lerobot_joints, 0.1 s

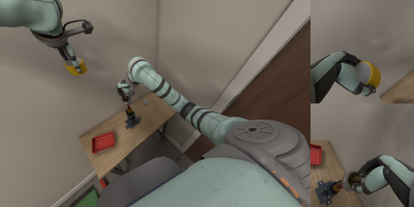R joints 44 21 -21 111 79 -119 52, 479 -68 1049, 0 0 -100, 78 62 0, 26, tips 13 20 105, 18 58 106, 4 58 105. L joints 123 46 -95 94 116 -97 121, 523 70 1231, -1 0 -100, -94 -33 1, 51, tips 12 -7 104, 17 -71 105, 3 -70 105. Torso joints 322. Base. Camera 91 -35 1445, 55 -29 -78, -44 -90 2
{"right_j1.pos": 44.2, "right_j2.pos": 21.1, "right_j3.pos": -21.5, "right_j4.pos": 110.8, "right_j5.pos": 78.7, "right_j6.pos": -118.9, "right_j7.pos": 51.9, "right_grip.pos": 32, "right_thumb_x.pos": 12.8, "right_thumb_y.pos": 20.2, "right_thumb_z.pos": 104.7, "right_index_x.pos": 17.7, "right_index_y.pos": 58.4, "right_index_z.pos": 105.7, "right_middle_x.pos": 3.5, "right_middle_y.pos": 58.2, "right_middle_z.pos": 105.1, "left_j1.pos": 122.7, "left_j2.pos": 46.0, "left_j3.pos": -94.9, "left_j4.pos": 93.5, "left_j5.pos": 116.0, "left_j6.pos": -97.3, "left_j7.pos": 120.7, "left_grip.pos": 63, "left_thumb_x.pos": 12.0, "left_thumb_y.pos": -6.7, "left_thumb_z.pos": 104.4, "left_index_x.pos": 17.3, "left_index_y.pos": -70.5, "left_index_z.pos": 105.1, "left_middle_x.pos": 3.0, "left_middle_y.pos": -70.0, "left_middle_z.pos": 105.3, "t1.pos": 321.6, "forward.pos": 0.0, "left.pos": 0.0, "turn_left.pos": 0.0}

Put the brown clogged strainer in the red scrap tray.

{"right_j1.pos": 44.2, "right_j2.pos": 21.1, "right_j3.pos": -21.5, "right_j4.pos": 110.8, "right_j5.pos": 78.7, "right_j6.pos": -118.9, "right_j7.pos": 51.9, "right_grip.pos": 32, "right_thumb_x.pos": 12.7, "right_thumb_y.pos": 19.8, "right_thumb_z.pos": 104.7, "right_index_x.pos": 17.7, "right_index_y.pos": 58.5, "right_index_z.pos": 105.1, "right_middle_x.pos": 3.5, "right_middle_y.pos": 57.9, "right_middle_z.pos": 104.4, "left_j1.pos": 122.7, "left_j2.pos": 46.0, "left_j3.pos": -94.9, "left_j4.pos": 93.5, "left_j5.pos": 116.0, "left_j6.pos": -97.3, "left_j7.pos": 120.7, "left_grip.pos": 45, "left_thumb_x.pos": 13.0, "left_thumb_y.pos": -28.6, "left_thumb_z.pos": 101.5, "left_index_x.pos": 17.0, "left_index_y.pos": -55.7, "left_index_z.pos": 103.7, "left_middle_x.pos": 3.4, "left_middle_y.pos": -62.5, "left_middle_z.pos": 104.1, "t1.pos": 321.6, "forward.pos": 0.1, "left.pos": -0.1, "turn_left.pos": 0.0}
